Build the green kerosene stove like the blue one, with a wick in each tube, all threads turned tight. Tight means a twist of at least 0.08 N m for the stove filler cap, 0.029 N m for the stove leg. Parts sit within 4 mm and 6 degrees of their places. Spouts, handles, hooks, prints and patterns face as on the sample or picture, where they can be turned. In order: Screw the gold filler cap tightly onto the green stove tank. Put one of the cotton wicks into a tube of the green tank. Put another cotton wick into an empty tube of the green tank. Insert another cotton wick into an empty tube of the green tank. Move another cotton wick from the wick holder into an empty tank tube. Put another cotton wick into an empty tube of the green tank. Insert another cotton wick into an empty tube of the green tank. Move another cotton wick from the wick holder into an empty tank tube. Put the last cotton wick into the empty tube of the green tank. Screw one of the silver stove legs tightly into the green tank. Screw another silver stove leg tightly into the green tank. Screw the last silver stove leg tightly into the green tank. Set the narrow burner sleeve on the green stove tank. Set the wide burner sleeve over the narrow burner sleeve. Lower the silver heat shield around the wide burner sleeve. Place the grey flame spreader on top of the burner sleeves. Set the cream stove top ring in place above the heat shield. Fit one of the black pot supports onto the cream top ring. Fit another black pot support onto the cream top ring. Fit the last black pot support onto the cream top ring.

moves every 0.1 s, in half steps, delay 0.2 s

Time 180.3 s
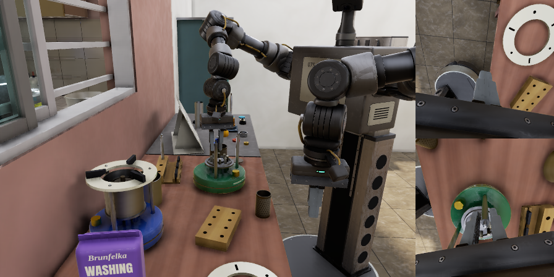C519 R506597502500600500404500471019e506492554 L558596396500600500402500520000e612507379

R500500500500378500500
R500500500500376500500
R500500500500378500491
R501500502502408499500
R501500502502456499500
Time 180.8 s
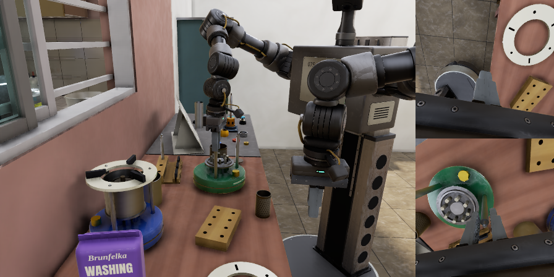C519 R506597503500600500484500401019e506491554 L557596396500600500402500520000e612507379

R500500500500488500500
hold
R500500500500532500500
R500500500500580500497
R500500500500612500500
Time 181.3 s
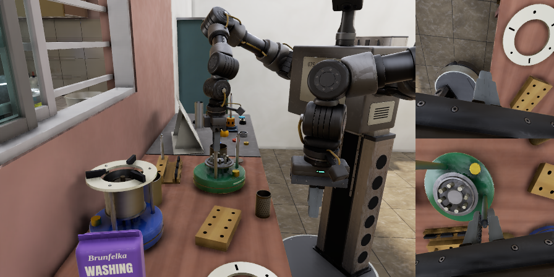C519 R506597503500600500513500401012e507489553 L558596396500600500402500520000e612507379

R500500500498622501500e488518512
R500500500498624501500
R500500500500622500500
R501500502500622500500
R501500502500622500500
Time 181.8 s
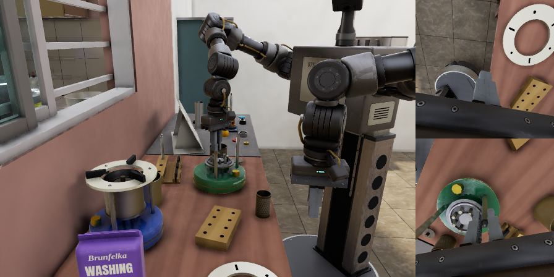C519 R506597502500600500423500436012e504494555 L558596396500600500402500520000e612507379

R501500502500622500500e491518508
R501500502500624500500
R501500502500624500500
R501500502500622500500
R503500501500622500500e491520508
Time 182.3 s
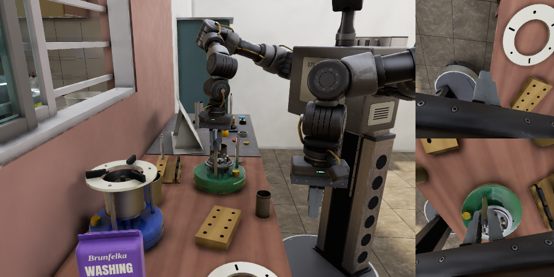C519 R505597502500600500409500541012e502500557 L558596396500600500402500520000e612507379

R503500501500624500500
R503500501500622500500
R503500501500622500500e498504504
R504500500500622500500e502492499
R504500500500622500500
